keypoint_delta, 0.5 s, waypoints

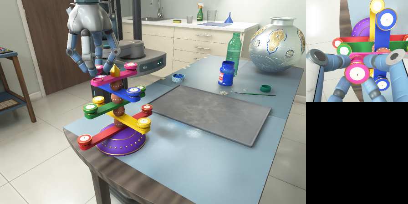R -161 172 569, 0 100 0, 100 0 -1, 37, tips 0 -28 157, 28 0 157, 0 28 157, -27 0 158. Base. Camera 458, 0 45 89, 100 1 0

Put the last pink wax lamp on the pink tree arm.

R498521500508500501499499501t500499500i501500500m500501500r499500500 B500500500
